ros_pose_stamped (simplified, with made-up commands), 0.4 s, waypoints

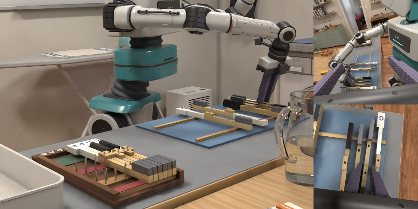R 531 -40 51, -30 13 -95, 41 91 0, 23. L 382 221 466, -12 -92 -38, -97 18 -13, 128. Base. Camera 970 -1731 423, -45 87 -22, 89 45 -3
right_pose: {position: {x: 0.5306, y: -0.0405, z: 0.0514}, orientation: {x: -0.206, y: -0.965, z: -0.035, w: 0.160}}
right_gripper: {position: 0.0234}
left_pose: {position: {x: 0.3821, y: 0.2209, z: 0.4662}, orientation: {x: 0.502, y: -0.663, z: 0.395, w: 0.391}}
left_gripper: {position: 0.1280}
base: {forward: 0.0000, left: 0.0000, turn_left: 0.000}

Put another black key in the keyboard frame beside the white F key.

right_pose: {position: {x: 0.5306, y: -0.0399, z: 0.0514}, orientation: {x: -0.205, y: -0.965, z: -0.036, w: 0.161}}
right_gripper: {position: 0.0004}
left_pose: {position: {x: 0.3822, y: 0.2209, z: 0.4661}, orientation: {x: 0.502, y: -0.663, z: 0.395, w: 0.391}}
base: {forward: -0.0002, left: 0.0000, turn_left: 0.000}
